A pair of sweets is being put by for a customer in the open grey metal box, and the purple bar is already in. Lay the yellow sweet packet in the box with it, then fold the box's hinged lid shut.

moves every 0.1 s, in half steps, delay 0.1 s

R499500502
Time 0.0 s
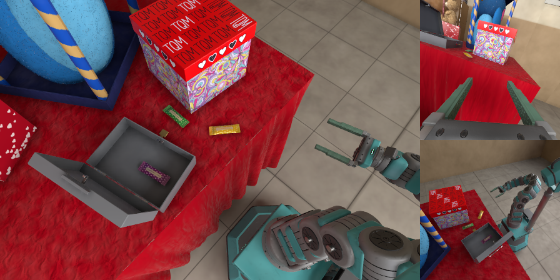C564 R585673339415507552550480584080e632634255

R490486502497496497500
R473464501493492492500
R450448504488486488500
R430442504484480486463
R414446506483476484500
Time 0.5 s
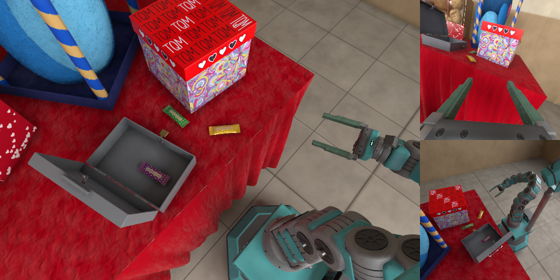C564 R575663340411518542540484590071e621620261

R406456509485474480500
R400466508485474480500
R397476509485476480500
R397484509486476478500
R396494508488476477500
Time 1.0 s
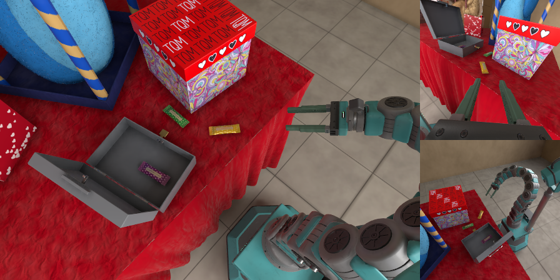C564 R549655342411542516515492599043e597602277

R396502508490478478500
R396508508492480479500
R405518508494482480500
R416526506495484482500e442496537
R432528505497488488500e461502529
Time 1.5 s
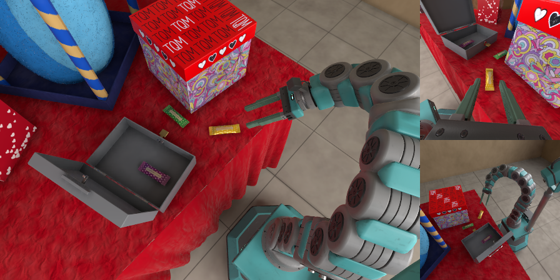C564 R522658344420560496495499600043e574597290

R453526503498492490500
R474520504
R490508502
hold
hold
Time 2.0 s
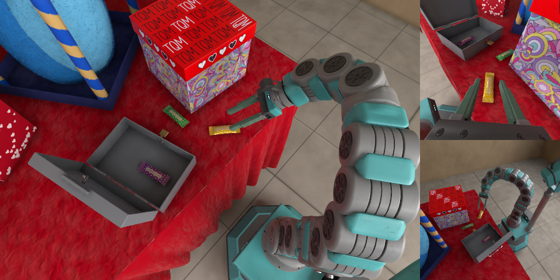C564 R515662344423564493491500600043e569597293

R500504500500500500496
R489522500
R481540498500498500500
R479546497
R485542500500500500497
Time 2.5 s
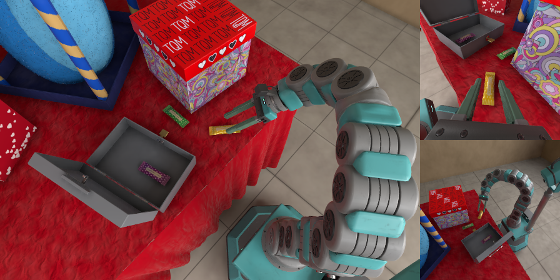C564 R511670344423564492490500600039e568600295

R489530500
R494518499500500500497
R496510500
R498504499501500498497
R500500500
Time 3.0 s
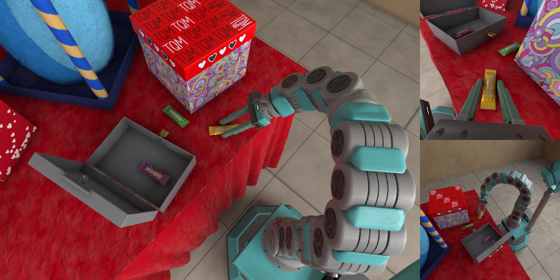C564 R509675344423564492490500599031e568601296

R502500501500502500497
hold
R500500500500500500497
R500496500500500500497
R494478499500500500497
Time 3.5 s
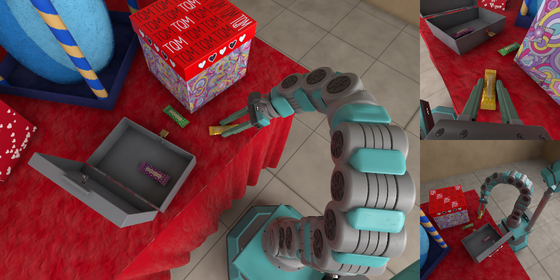C564 R509674344423564493491500600029e568601296

R483456494
R459442488501500498497
R436438480500500496500
R417444474
R407458472501500498500
